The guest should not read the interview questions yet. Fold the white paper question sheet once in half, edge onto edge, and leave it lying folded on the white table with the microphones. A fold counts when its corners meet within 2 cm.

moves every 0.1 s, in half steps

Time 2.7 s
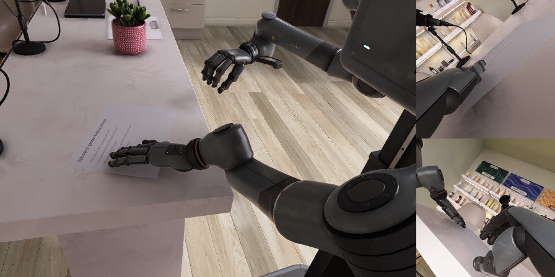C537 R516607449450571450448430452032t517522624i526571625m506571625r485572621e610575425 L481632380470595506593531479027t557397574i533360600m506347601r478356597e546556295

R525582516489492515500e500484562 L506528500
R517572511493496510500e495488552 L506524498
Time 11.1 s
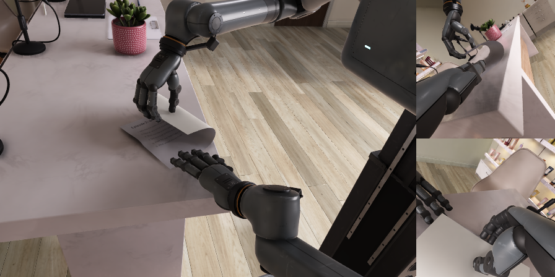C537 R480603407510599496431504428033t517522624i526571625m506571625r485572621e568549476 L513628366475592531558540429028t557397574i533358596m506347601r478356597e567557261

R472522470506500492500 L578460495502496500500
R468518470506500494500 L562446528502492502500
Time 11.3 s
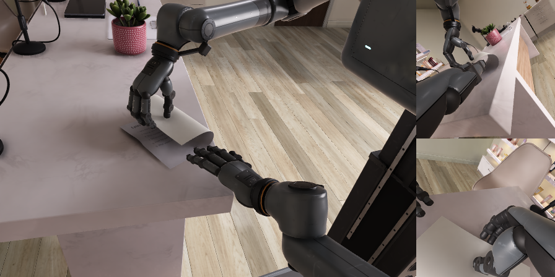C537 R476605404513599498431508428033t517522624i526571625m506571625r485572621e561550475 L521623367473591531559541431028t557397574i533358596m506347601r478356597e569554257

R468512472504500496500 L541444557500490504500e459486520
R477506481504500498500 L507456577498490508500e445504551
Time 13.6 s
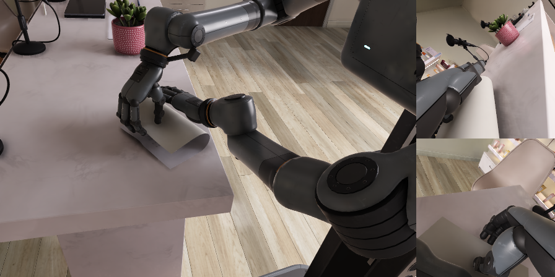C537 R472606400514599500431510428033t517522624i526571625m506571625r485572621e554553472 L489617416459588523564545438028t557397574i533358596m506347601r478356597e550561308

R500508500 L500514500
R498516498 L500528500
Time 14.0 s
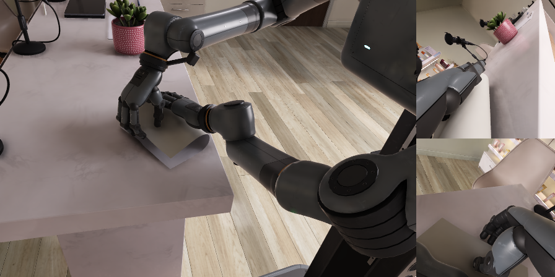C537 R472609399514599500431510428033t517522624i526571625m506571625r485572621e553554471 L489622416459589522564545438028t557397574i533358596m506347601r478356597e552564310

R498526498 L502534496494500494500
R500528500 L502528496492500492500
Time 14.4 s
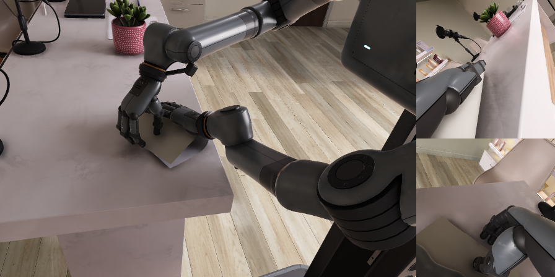C537 R472615399514599500431510428033t517522624i526571625m506571625r485572621e553556470 L490629415465592517567538436028t557397574i533358596m506347601r478356597e552564312

R502518500 L504516496492500492500e498498506
R502514500 L504514496492500494500e504504506
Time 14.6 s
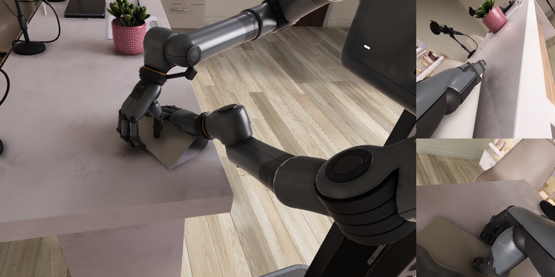C537 R472617399515599500431510428033t517522624i526571625m506571625r485572621e554557469 L490631415468594514568533435028t557397574i533358596m506347601r478356597e552563313

L502512498
R502504500 L500512500
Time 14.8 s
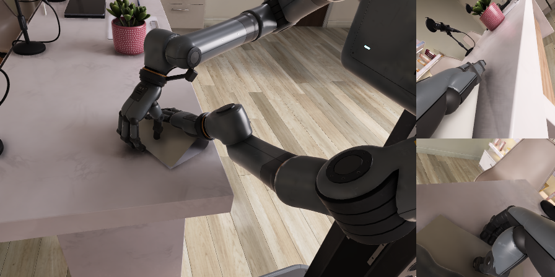C537 R472617399514599500431510428033t517522624i526571625m506571624r485572621e554557469 L490632414469594512568531434028t557397574i533358596m506347601r478356597e552564314

L500512500
L498510500i500500501
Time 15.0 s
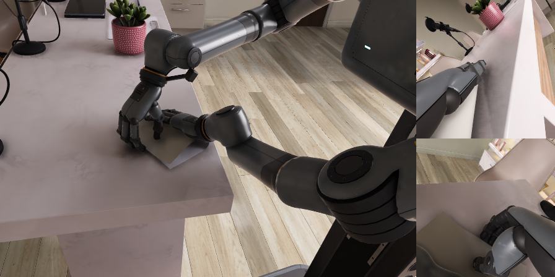C537 R472617399514599500431510428033t517522624i526571625m506571624r485572621e554557469 L490633414469594512568531434028t557397574i533357595m506347601r478356597e553564314

Rm500501501
L500502500
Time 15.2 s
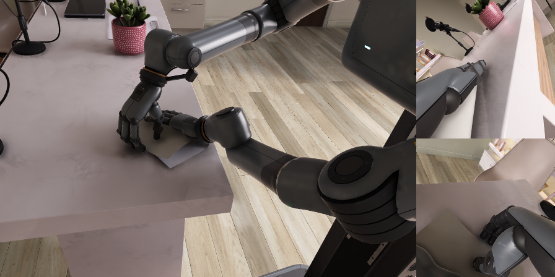C537 R472617399514599500431510428032t517522624i526571625m506571624r485572621e554557469 L490634414469594513568531434029t557397574i534356595m506347601r478356597e553565315

Rm500502501 Li500502503
hold
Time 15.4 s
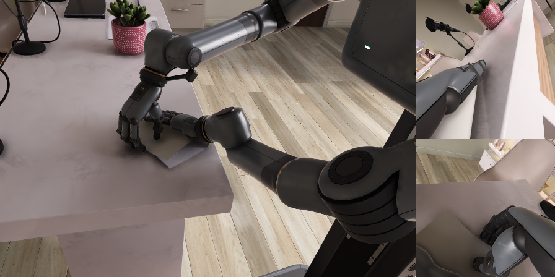C537 R472617399514599500431510428032t517522624i526571625m506571624r485572621e554557469 L490634414469594513568531434029t557397574i534356595m506347601r478356597e553565314

hold
Li500501501
R500504500m500502501
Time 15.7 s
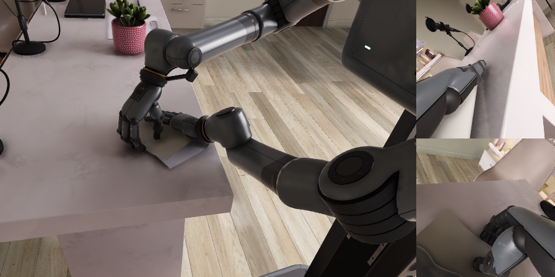C537 R472617399514599500431510428033t517522624i526571625m506571624r485572621e554557469 L490634414469594513568532434029t557397574i533356596m506347601r478356597e553565314

L498494500
L496478502
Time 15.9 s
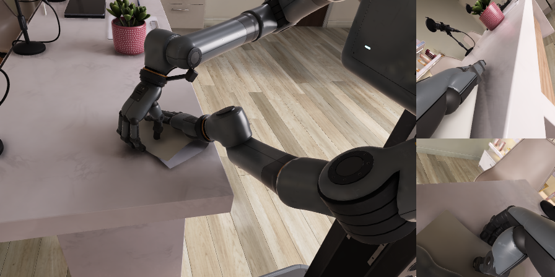C537 R472617399514599500431510428032t517522624i526571625m506571624r485572621e554557469 L490633414469594513568531434028t557397574i533358598m506347601r478356597e553564314

Rm500503501 L494460506i500500499
L496448504
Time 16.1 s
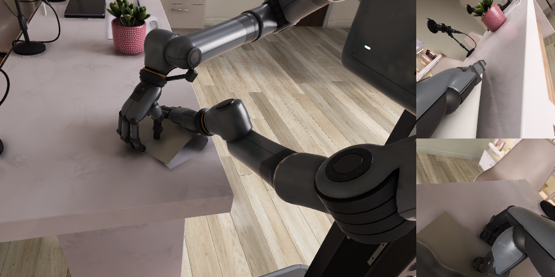C537 R472618399514599500431510428032t517522624i526571625m506571624r485572621e554557469 L490628415469594512568531434027t557397574i533359599m506347601r478356597e551563313

Rm500503502 L510446493
R502504500500502498500 L534456466e484482439
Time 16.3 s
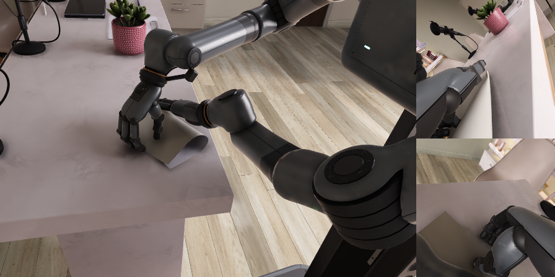C537 R472617399514599500431510428032t517522624i526571625m506571624r485572621e554557469 L492622413469594513568531434027t557397574i533360600m506347601r478356597e549561310

Rm500504502 L557470443
R502504500500500498500 L568484432
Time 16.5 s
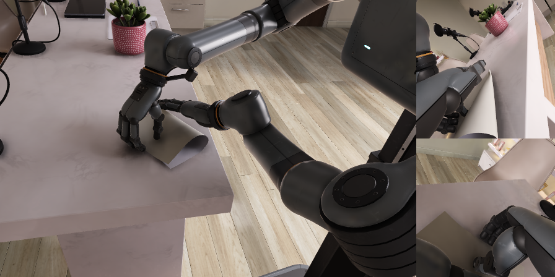C537 R472617399514599500431510429032t517522624i526571625m506571624r485572621e554557469 L499619407469594513568531434027t557397574i533360600m506347601r478356597e549560301

L570496430e521506417
L570502430e525502421
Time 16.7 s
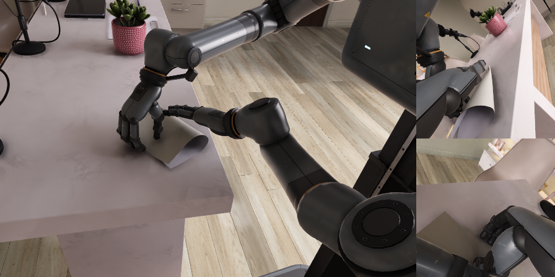C537 R472617399514599500431510429033t517522624i526571625m506571624r485572621e554557469 L506619399469594513568532434027t557397574i533360600m506347601r478356597e551561292

L570512434e530506428
L566528438e538512438
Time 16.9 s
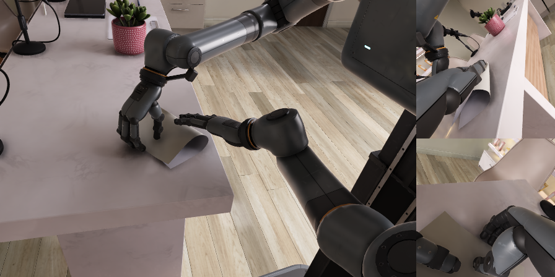C537 R472617399514599500431510429033t517522624i526571625m506571624r485572621e554557469 L514620392469594513568532434027t557397574i533360600m506347601r478356597e554561284

L553542449
Rm500504501 L528552474
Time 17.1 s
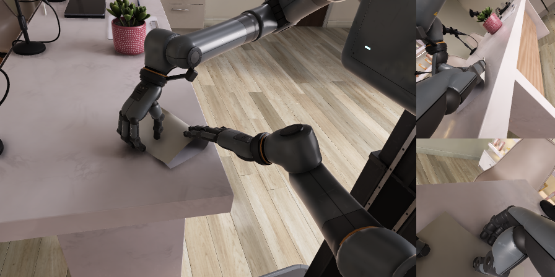C537 R472617399514599500431510429033t517522624i526571625m506571625r485572621e554557469 L519625387469594513568531434027t557397574i533360600m506347601r478356597e559563279

L508552494
Rm500505501 L500542500
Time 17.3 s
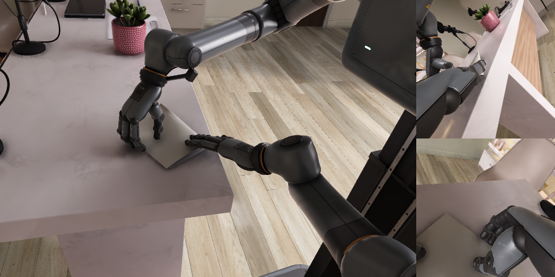C537 R472617399514599500431510429033t517522624i526571625m506571624r485572621e554557469 L519630387469594512568531434027t557397574i533360600m506347601r478356597e561566279

L500528500
R500504500m500504502 L500520498
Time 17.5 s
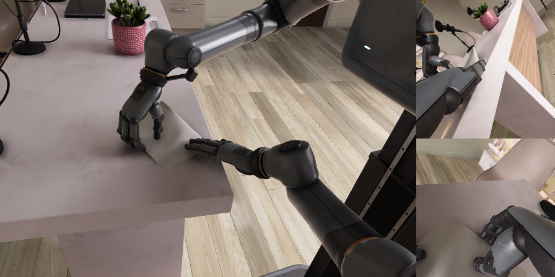C537 R472617399514599500431510429033t517522624i526571625m506572624r485572621e554557469 L519633387469594512568531434027t557397574i533359599m506347601r478356597e562567280

Rm500504502 L500514498
Li500498497
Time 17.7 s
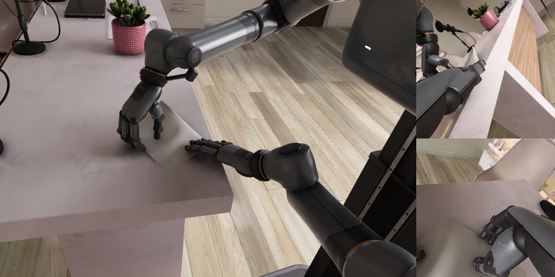C537 R472617399514599500431510429033t517522624i526571625m506571624r485572621e554557469 L519634386468594513568532434028t557397574i533357597m506347601r478356597e563568280

hold
Li500498496
Li500498496
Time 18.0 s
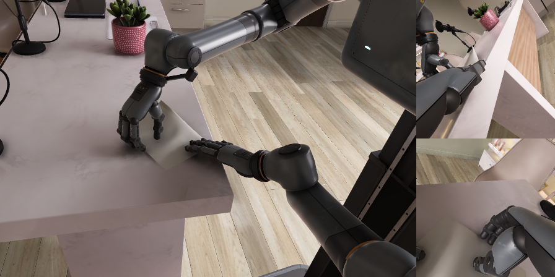C537 R472617399514599500431510429033t517522624i526571625m506571624r485572621e554557469 L519634386468594513568532434028t557397574i533357596m506347601r478356597e564568280

R498494504498500500500 L498496500i500498496
R493468510496500504500 L496478504i500498496e482484499
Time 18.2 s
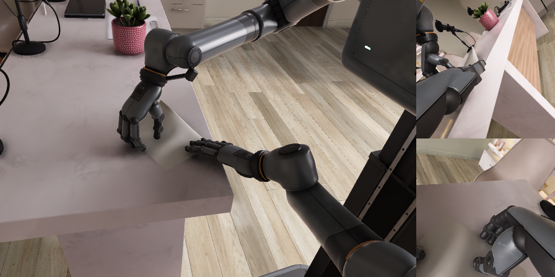C537 R472617399514599500431510428034t517522624i526571625m506573625r485572621e554557469 L519634386469594513568532434029t557397574i533356596m506347601r478356597e563568280

R483440521492500508500m500502500 L494458506i500498496e476476495
R472426540489500511500m500497499 L498446504i500498497e479474491
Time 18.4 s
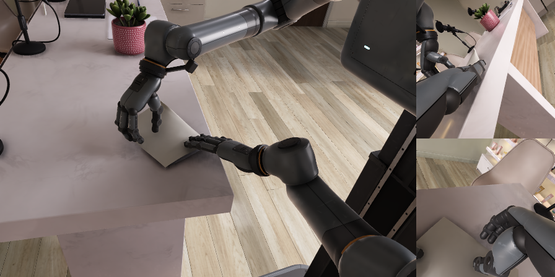C537 R470611401511599497430505428035t517522624i526571625m506575626r485572621e555554471 L518629387469594513568531434029t557397574i533356596m506347601r478356597e561565280

R465428554487500511500e515474519 L502444496500502498500i500498498e483474483
R458436564487500511500m500497499 L505448486e488474473
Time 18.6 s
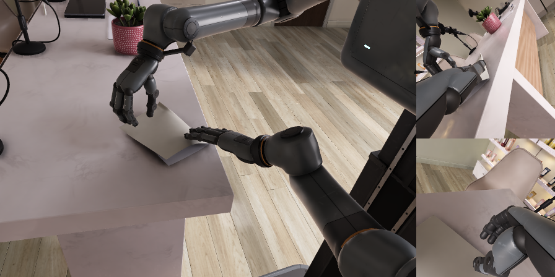C537 R466603407507599492430499428033t517522624i526571625m506573625r485572621e557551474 L519623387470594513568531434029t557397574i533356596m506347601r478356597e559562278

R452446571489500511500 L510456473502506496500e494470460
R447454577489500509500 L517464453506510494500i500501500e508462438
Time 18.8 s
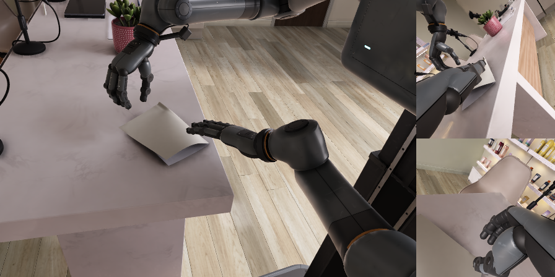C537 R461597415502599488431493428033t517522624i526571625m506572625r485572621e558549475 L520618384471595514567531432029t557397574i534355594m506347601r478356597e558559274

R452464569492500508500 L522470437508512492500i500501501
R467476548494500506500 L524478431509514490500i500502502
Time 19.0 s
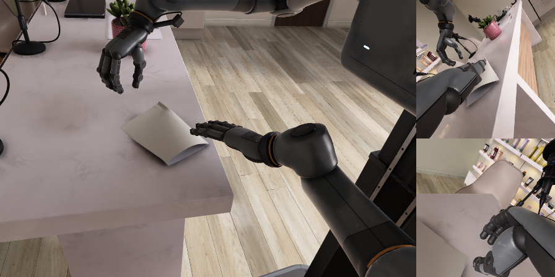C537 R455593423500599484431488429033t517522624i526571625m506572625r485572621e557548475 L522615378474595518565531430029t557397574i533356595m506347601r478356597e561554265

R482486525498500504500 L522486437507512490500
R493496512 L517492455504508494500
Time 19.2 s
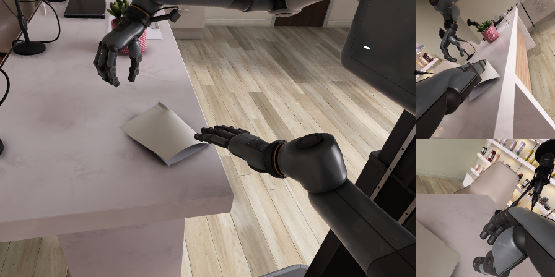C537 R453591426498598482431486429033t517522624i526571625m506572625r485572621e556548475 L525613371478595522562531428028t557397574i533357596m506347601r478356597e565550258

L509496477502506496500
L502500492
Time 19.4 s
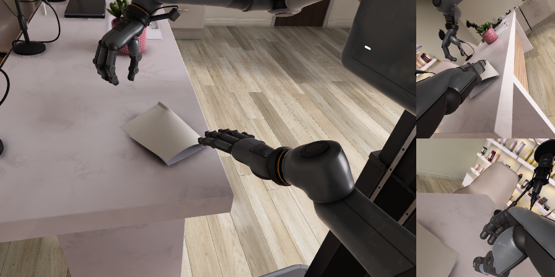C537 R453591426498598483431486429033t517522624i526571625m506572625r485572621e556548475 L526612368480595524561531427028t557397574i533357596m506347601r478356597e567548255

R500500500
hold
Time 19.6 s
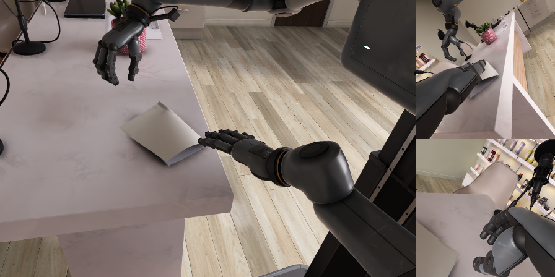C537 R453591426498598483431486429033t517522624i526571625m506572625r485572621e556548475 L526613368480595523561531427028t557397574i533357596m506347601r478356597e567548255

hold
L478504533500496502500e468510532
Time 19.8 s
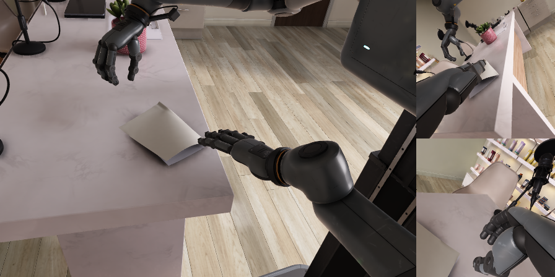C537 R453591426498599483431486429033t517522624i526571625m506572625r485572621e556548475 L526613368480595523561531427028t557397574i533357596m506347601r478356597e567548255

L452508565498494504500
L441510579496494504500
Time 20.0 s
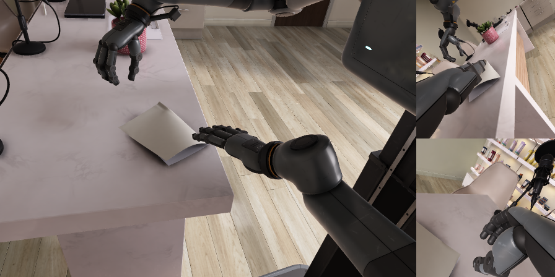C537 R453591426498599483431486429033t517522624i526571625m506572625r485572621e556548475 L521614374479595523562531428028t557397574i533357596m506347601r478356597e560550261

L439510581496494504500
L443510579496494506500e455518585
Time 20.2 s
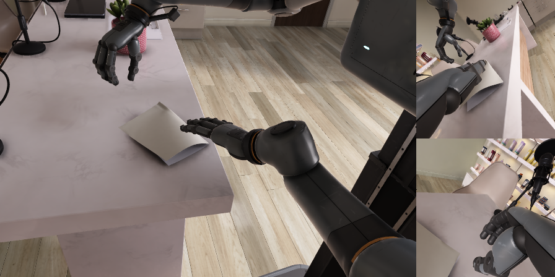C537 R453591427498599483431486429033t517522624i526571625m506572625r485572621e556548475 L514615383477595520563530429028t557397574i533357596m506347601r478356597e555553270

L445510577496494506500e461514588
L445510575498492506500e469514588
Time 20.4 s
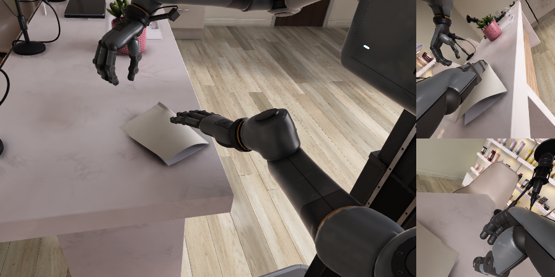C537 R453591426498599483431486429033t517522624i526571625m506572625r485572621e556548475 L508616392475595518564530430028t557397574i533357596m506347601r478356597e550554280

L444512575498492506500
L441516577498494504500
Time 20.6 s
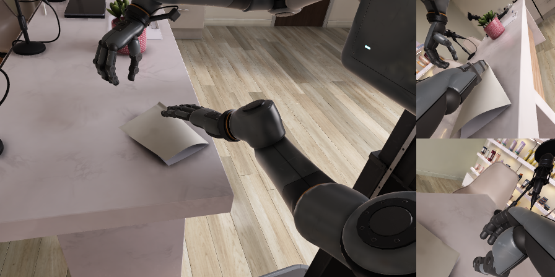C537 R453591426498599483431486429033t517522624i526571625m506572625r485572621e556548475 L502617400473595516566531431028t557397574i533357596m506347601r478356597e547556290

L443518577498494504500
L446526573496494506500e500510600
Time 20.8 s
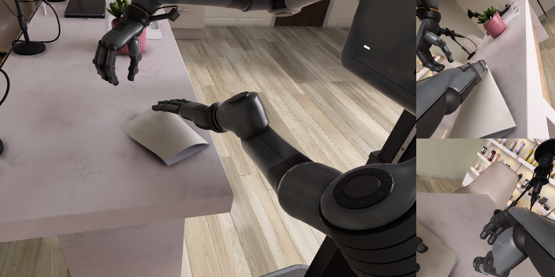C537 R453591426498599483431486429033t517522624i526571625m506572625r485572621e556548475 L496620408472595515567530433028t557397574i533357596m506347601r478356597e547557300

L452534565498494506500e508510599
L472544538
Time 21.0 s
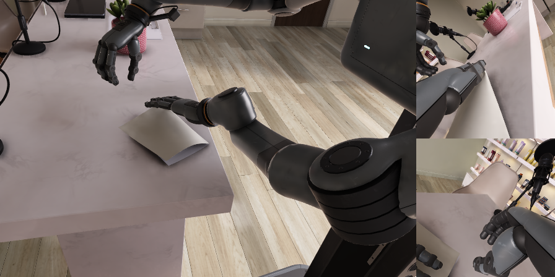C537 R453591426498599483431486429033t517522624i526571625m506572625r485572621e556548475 L490623416470595512568530434028t557397574i533357596m506347601r478356597e547558311

L491550512
L500544496
